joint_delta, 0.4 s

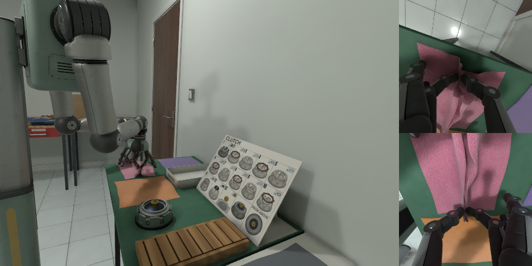R joints 8 -6 -46 86 6 -96 55, 394 80 54, 0 -1 -100, 97 -26 1, 0, tips 0 -10 144, 23 77 145, 0 7 145, -23 77 145. L joints -1 -3 15 94 -48 -92 -146, 440 253 22, 2 -1 -100, 100 1 2, 1, tips 0 -1 143, 23 -80 145, 0 -20 145, -23 -80 144. Torso joints 905. Base. Camera -93 -880 458, 68 71 -19, 73 -68 7

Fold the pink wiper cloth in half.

R500500500500500500500499t500506498i500501500m500492497 L505469530531486461481499t500495497i500502500m500508498r500502501 B500500500
